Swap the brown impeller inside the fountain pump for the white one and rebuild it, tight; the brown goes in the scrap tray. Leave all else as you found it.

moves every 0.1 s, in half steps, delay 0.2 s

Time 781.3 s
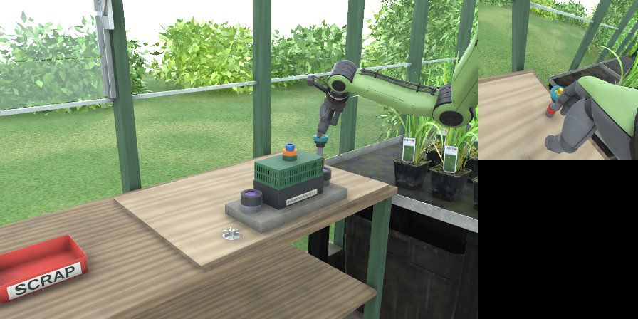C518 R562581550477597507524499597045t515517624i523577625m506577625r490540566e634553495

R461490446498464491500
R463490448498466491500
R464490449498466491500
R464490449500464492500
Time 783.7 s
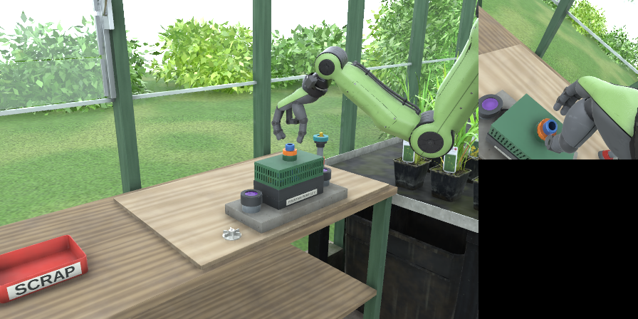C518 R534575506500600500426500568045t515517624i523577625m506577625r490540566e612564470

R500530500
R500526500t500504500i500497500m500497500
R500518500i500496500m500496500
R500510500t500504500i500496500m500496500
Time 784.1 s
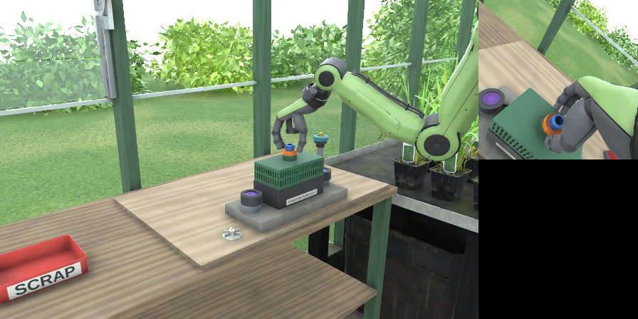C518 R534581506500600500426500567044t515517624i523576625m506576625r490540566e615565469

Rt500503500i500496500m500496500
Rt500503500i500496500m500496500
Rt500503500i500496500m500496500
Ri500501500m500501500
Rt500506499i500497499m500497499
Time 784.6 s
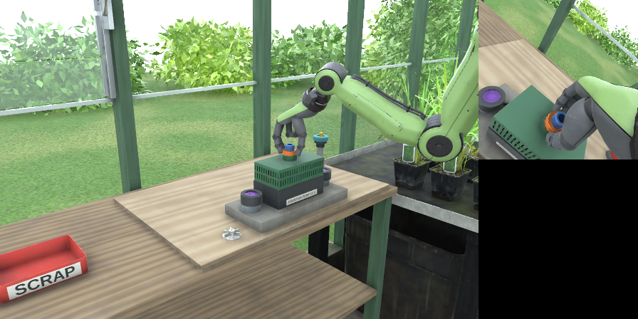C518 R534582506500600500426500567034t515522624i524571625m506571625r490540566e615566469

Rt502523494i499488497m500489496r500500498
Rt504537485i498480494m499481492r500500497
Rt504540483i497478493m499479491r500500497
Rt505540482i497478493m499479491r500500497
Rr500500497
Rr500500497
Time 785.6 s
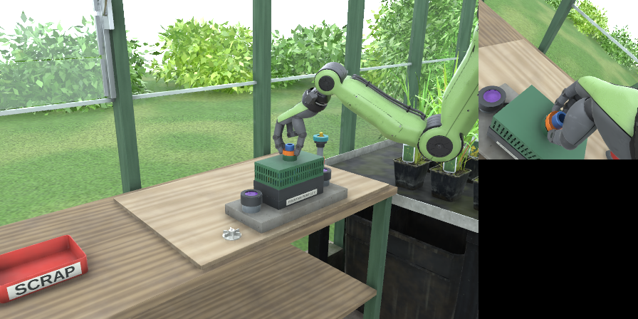C518 R534583506500600500426500567028t515526624i524569625m504569624r490541559e615566468

R500492500
R500484500r500501499
R500478500
R502482501
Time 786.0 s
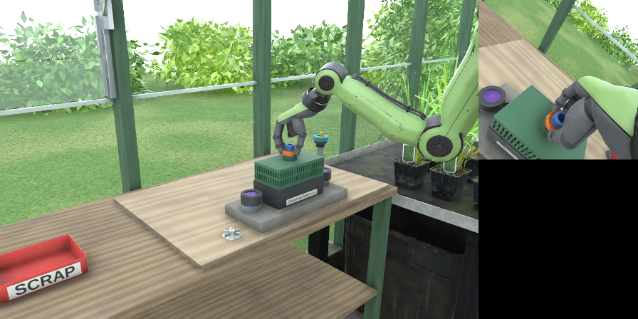C518 R534582506500600500426501567028t515526624i524569625m504569625r490542556e615565469

R502492501500502500500
hold
R500500500
hold
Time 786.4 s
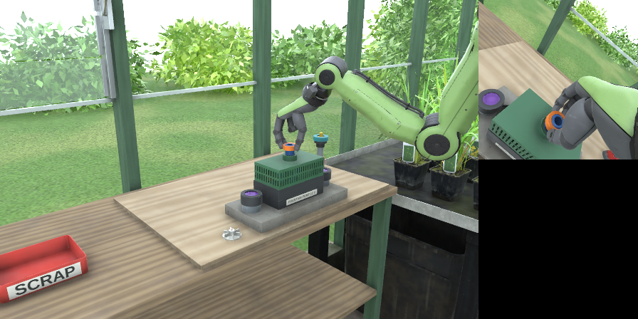C518 R534579506500600500426500567028t516526624i524569625m504569624r490543556e614565469

Rt504538483m501480492
R498488499t503535486i497480494m501481493
R498474499t503533487i497481494m501483493
R500470500500502500500t502532488i497482495m501483494
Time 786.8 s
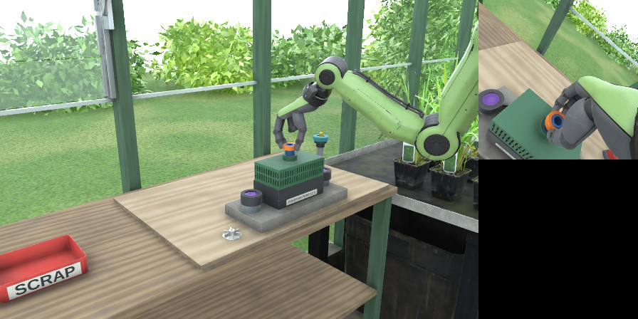C518 R534578506500600500426500568028t516526624i525569625m505569625r490543556e614565470

R500476500t502531489m500484494
R500486500t502530489i497483495m500484494
hold
hold
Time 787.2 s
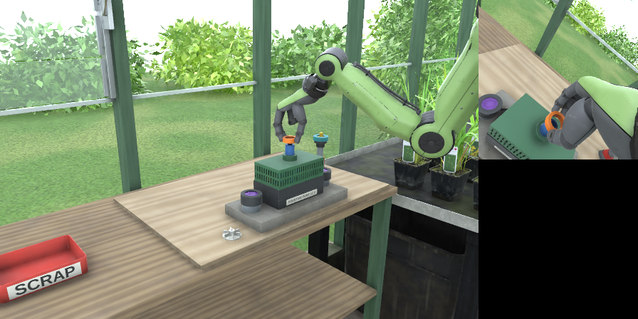C518 R534573506500600500427500568029t515525624i525569625m506569625r490543556e611564471

R523496515500512500500t503529490i497484495m500485494
R546492529500524500500t502525492i497486496m500487496
R560488539500532500500t502523493i497487496m500489496
R565488543500536500500t502521494i498488497
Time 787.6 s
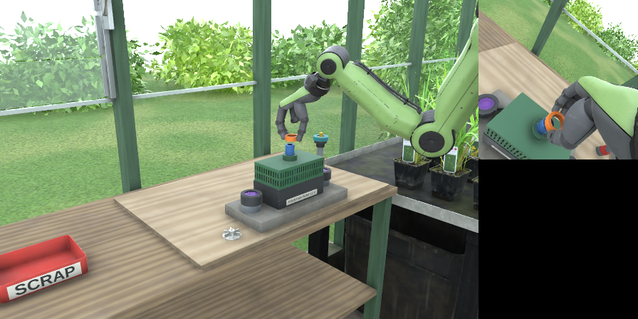C518 R538572509500600500433500574029t515525624i524569625m506569625r490543556e615564474

R565496543500538500500t502519495i498489497m500490497
R563506542500538500500t502519495i498490497m500491497
R565520543500538500500t501518495
R566536545502538501500i498491498
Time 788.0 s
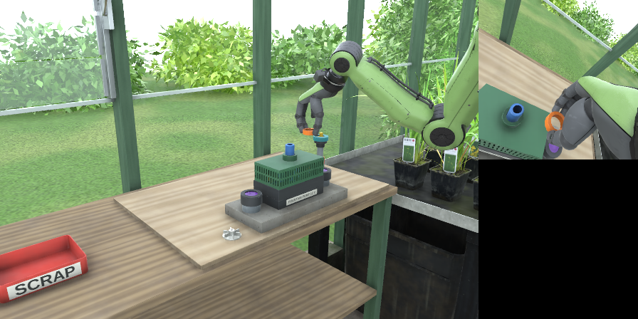C518 R552572518499600500455500589030t515524624i524569625m506569625r490543556e626561482

R565558543502534501500t501517496m500492498
R561576542500526500500
R556588538500520500500
R552592535502514501500m500492497
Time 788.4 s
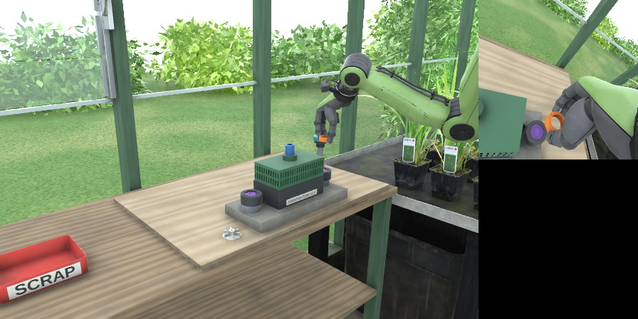C518 R565583527499600500478499598030t515524624i523569625m506569625r490543556e640559486

R553594533
R551594533t501516496
R546594529500496500500i499491498
R537590525500490500500
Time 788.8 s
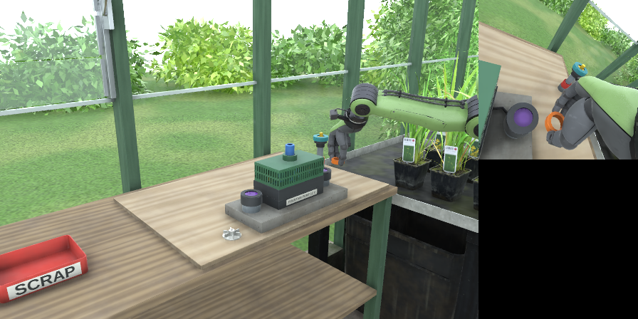C518 R576603534499600501484499599030t515524624i523569625m506569625r490543556e652557486

R521574514500486500500
R507550504501484502500
R502526499
R502508501500496500500
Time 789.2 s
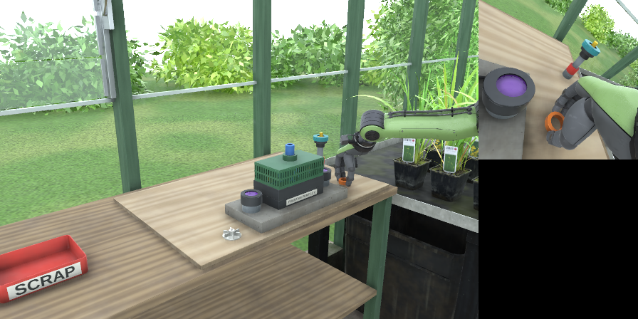C518 R581619538498600501475499597030t515524624i524569625m506569625r490543556e655557483

hold
hold
R498498499t501512497i499494498m500494498
Rt500504499i499498499m500498499
Rt500499500i500501500m500501500
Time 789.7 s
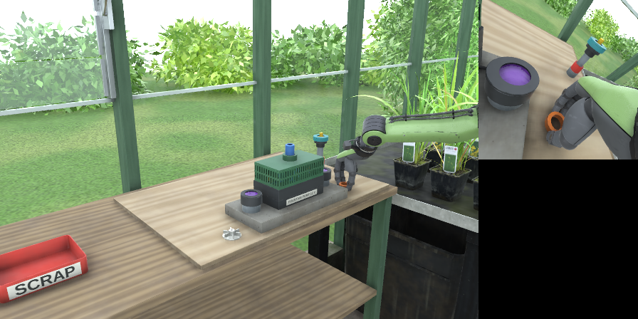C518 R581620538498600501473499596030t515524624i524569625m506569625r490543556e655557483

Rt500498500i500502500m500502500
Rt500497500i500503500m500503500
Rt500496500i500504500m500504500
Ri500504500m500505500r500498504
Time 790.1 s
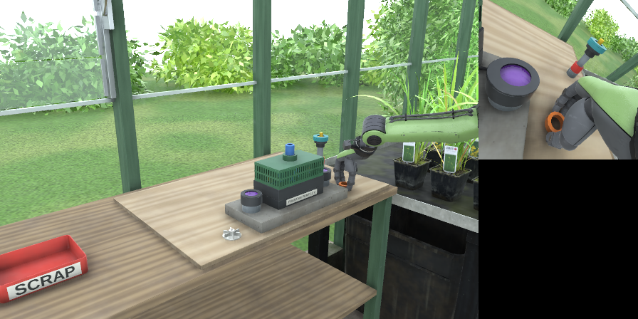C518 R581620538498600501473499596035t515521624i524571625m506571625r490543556e655557483

Rr500497506
Rr500498506
Ri500501500r500500506
hold
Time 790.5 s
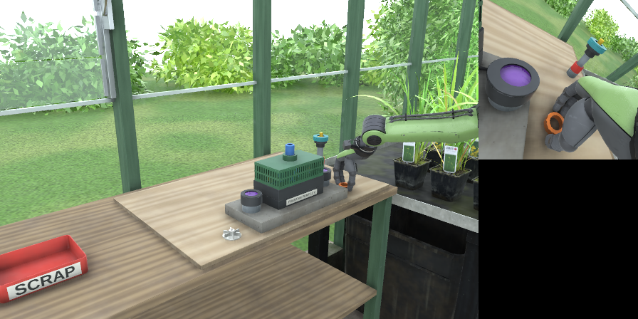C518 R581620538498600501473499596043t515518624i524575625m506576625r490540561e655557483

Rr500500503
hold
R500496500500502500500
R500478500500508500500
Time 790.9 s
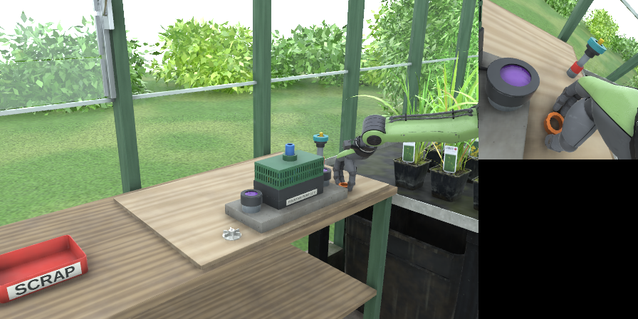C518 R581620538498600501473499596043t515518624i524576625m506576625r490540566e655557483

R498456499500514500500t500499500i500501500m500501500
R486440490500514500500
R472432482500510500500
R458426472500502500500
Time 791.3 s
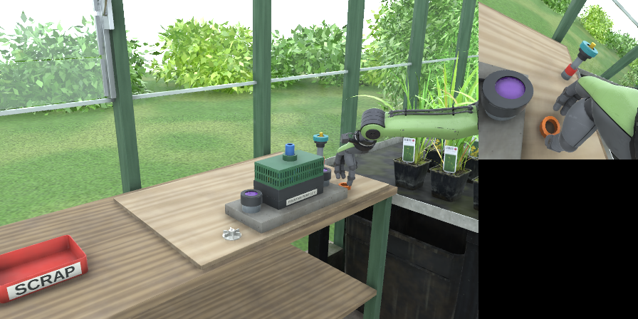C518 R580612537498600501481498598045t515517624i524576625m506577625r490540566e655556485

R449422465499494498500
R446420462499490498500
R444420464500486500500
R442424461500480500500
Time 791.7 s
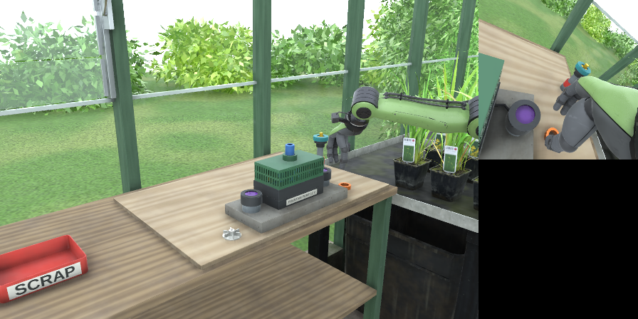C518 R570596530499600501479499598045t515517624i524577625m506577625r490540566e648558485

R439430458501474498500
R435444457499470498500
R431458456498468499500
R432472454500466500500
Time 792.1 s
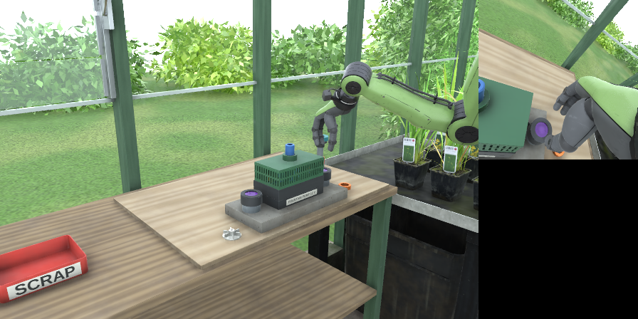C518 R558581522499600501462499593045t515517624i524577625m506577625r490540566e635561483

R434482455500464500500
R436490455500464500500
R435496457500466500500
R440500461500470500500
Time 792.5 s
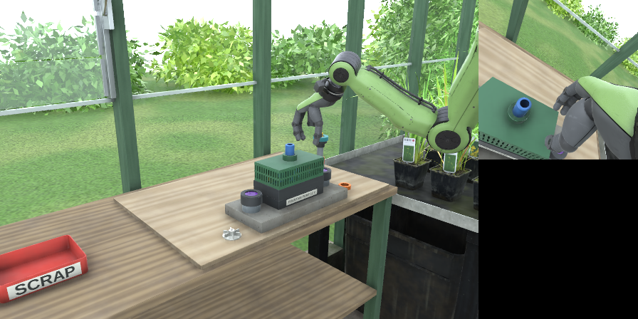C518 R544576513500600500440500580045t515517624i524577625m506577625r490540566e622564476

R449500465500474500500
R471500477500484500500
hold
hold
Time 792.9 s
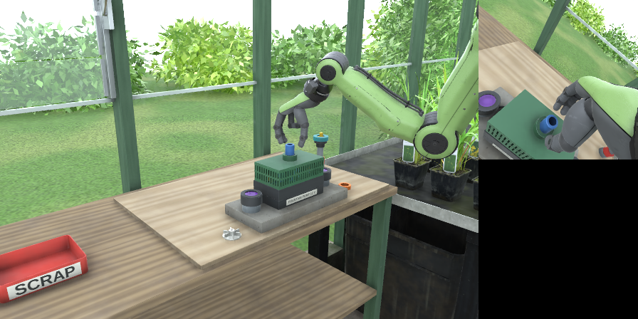C518 R534576506500600500426500567045t515517624i524577625m506577625r490540566e613565470

hold
hold
R500516500
R500532500
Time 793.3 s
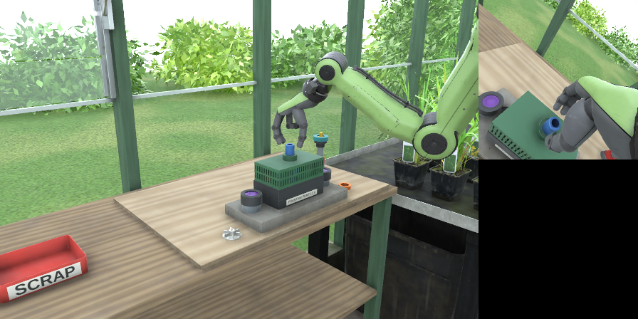C518 R534576506500600500426500567045t515517624i524577625m506577625r490540566e613565470

R502538499500498500500
R502532499500498500500t500504500i500496500m500496500
R500522500t500505500m500495500
R500512500t500505500i500496500m500495500
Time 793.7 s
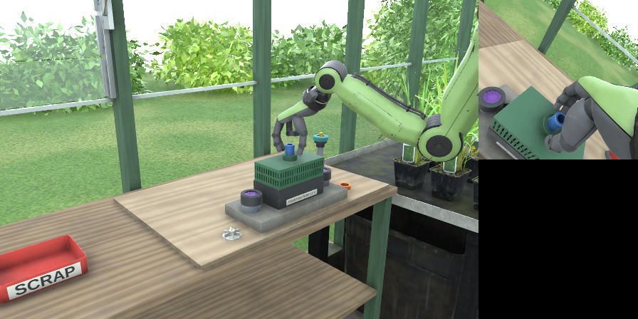C518 R534583506500600500425500567043t515517624i524576625m506576625r490540566e616566468

Rt500504500i500496500m500495500
R500502500t500503500i500496500m500498500
Ri499499500m500498499
Rt501514497i499494499m500493498r500500498
Rt502524493i498489497m500488496r500500497
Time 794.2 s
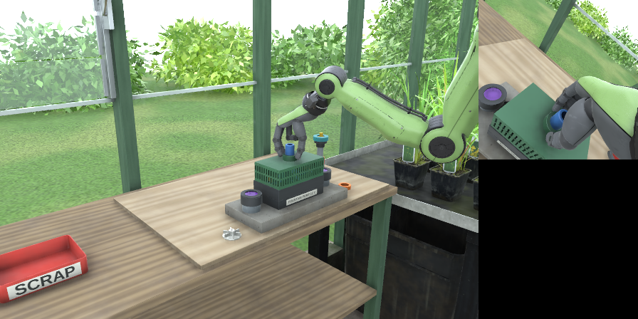C518 R534585506500600500425500566035t515522624i524572625m506572625r490540566e616566468

Rt502527491i499487496m500487495r500500497
Rt502527491i498486496m500485495r500500497
Ri498486497r500500497
Rr500500497
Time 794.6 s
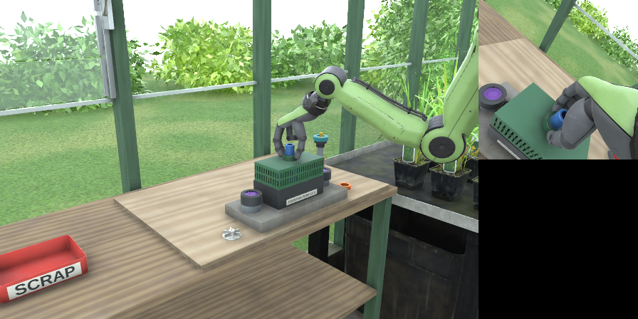C518 R534585506500600500425500566031t515524624i524571625m506571625r490540562e616566468

Rr500500497
hold
Rr500501498
hold
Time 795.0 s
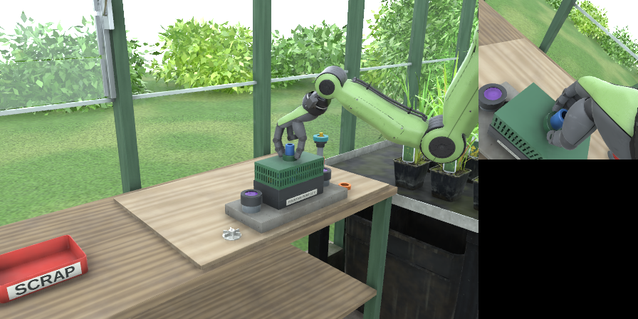C518 R534585506500600500425500566031t515524624i524571625m506571625r490541558e616566468

hold
R501476498r500501499
R501452498500502500500
R500434500500504500500
R500430500500504500500t503526492r500501499
R500426500500504500500
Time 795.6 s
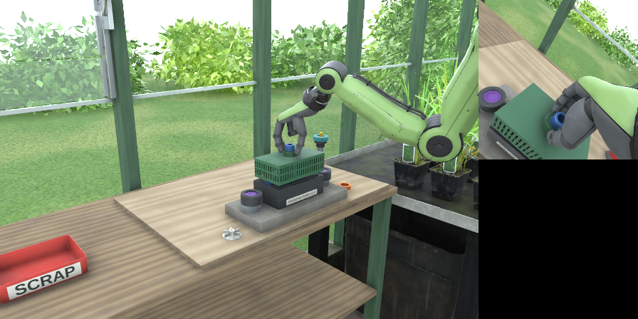C518 R534579506500600500426500567031t515524624i524571625m506571625r490542557e613565470

R500428500500504500500
R496430505500504500500
R489436511501504498500
R467458536500506500500
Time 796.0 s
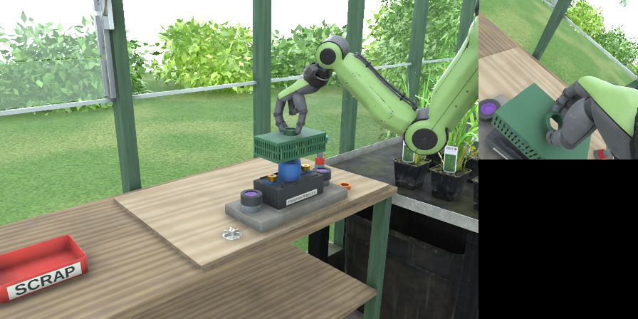C518 R534563506500600500428500569031t516524624i524571625m506570625r490543556e606561474

R447488562500510500500
R445528570
R451562563500504500500
R460584553
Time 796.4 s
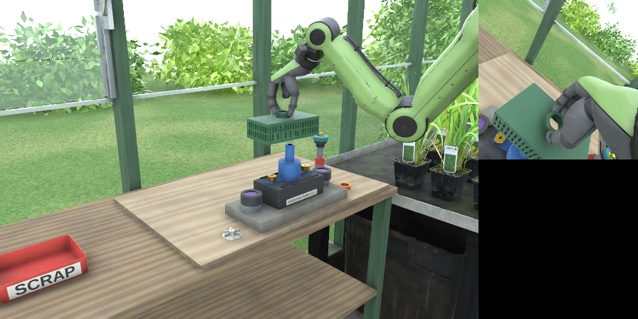C518 R526557515500600500432500573031t516524624i524571625m506570625r490543556e597554480

R464590546
R465592544
R465594544
R465594544502498501500
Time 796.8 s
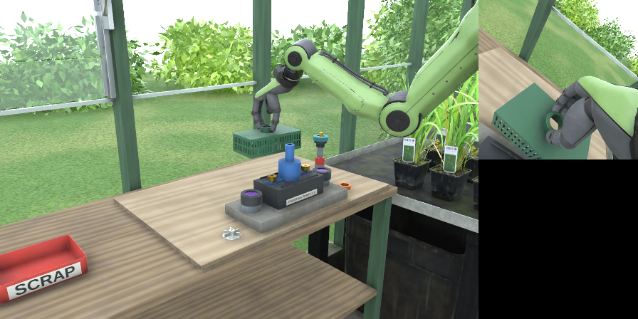C518 R518574526501600499433501574031t516524624i524571625m506570625r490543556e596553481

R467592543502496501500
R474590532t501527491m500486495
R484584520501496502500
R493566510
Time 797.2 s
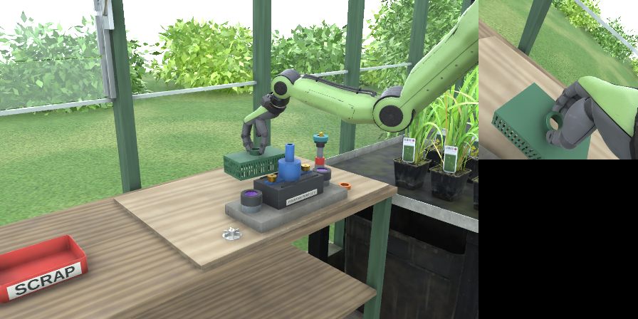C518 R510593535501600500431501573031t516524624i524571625m506570625r490543556e591549482

R499544504
R501522498500498500500
R501506498
hold
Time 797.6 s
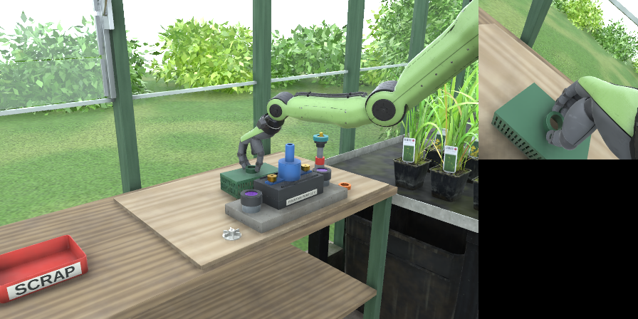C518 R509606537500600500430500572031t516524624i524571625m506570625r490543556e589548482

hold
Rt500514497i499493499m500493498
Rt501500500i500499500m500499500
Rt500499500i500501500m500501500
Rt500498500i500503500m500503500
Rt500498500i500504500m500504500
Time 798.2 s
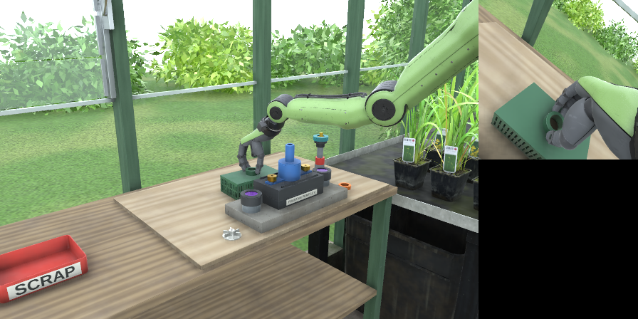C518 R509606537500600500430500571034t516522624i524571626m506571625r490543556e589548482

Rt500496500i500504500m500505500r500499502
Rt499497500i500502500m500502500r500499505
Rr500499505
Rr500499506
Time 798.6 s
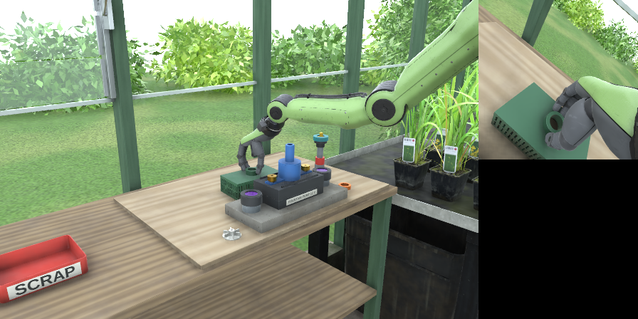C518 R509606537500600500430500571042t516519624i524576626m506576625r490542557e589548482

Rr500499505
Rr500499504
hold
hold
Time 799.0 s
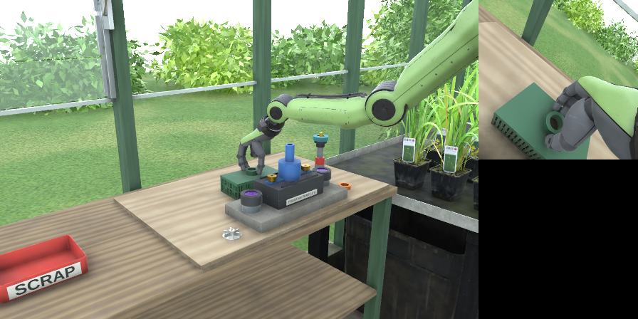C518 R509606537500600500430500571043t515518624i524576626m506576625r490541564e589548482

R500478500500502500500
R502456499t500504500i500495500m500495500
R520444489500506500500t500505500i500494500
R539446478499508502500t500505500m500495500
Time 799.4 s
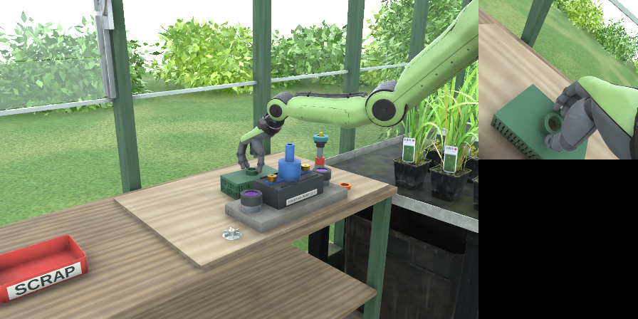C518 R509601537500600500430500572041t515519624i524575626m506574625r490540566e590548482

R559448469499510502500i499498500
R568448463498512501500t501512498i499494499m500494498r500500498
R576452459498514501500t500504499i500497499m500498499r499500500
R581458454498514499500t499498500i500501500m500502500r500500501
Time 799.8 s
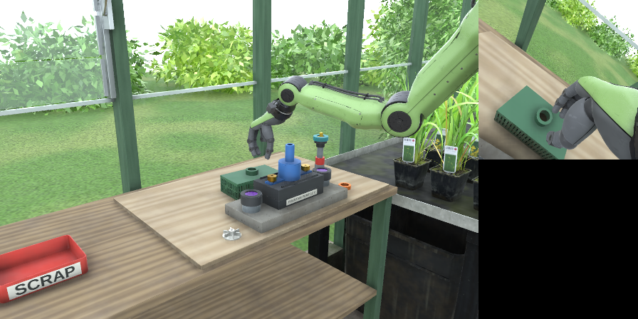C518 R520590531499600500436499577028t516526624i523569625m506568625r490540565e601556480

R587476449498514499500
R589498450498512501500
R581520456498510501500
R564530464
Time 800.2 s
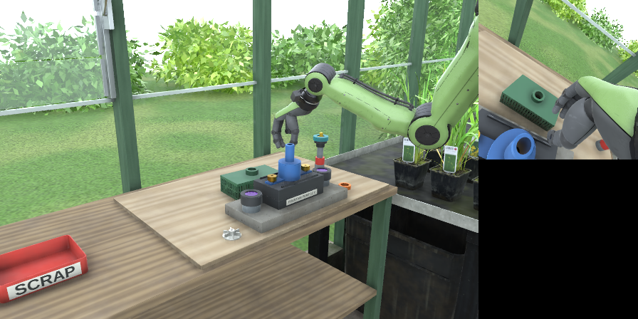C518 R538584521497600499444499583030t515524624i523570625m506570625r490540566e618562478

R537524479
hold
hold
hold
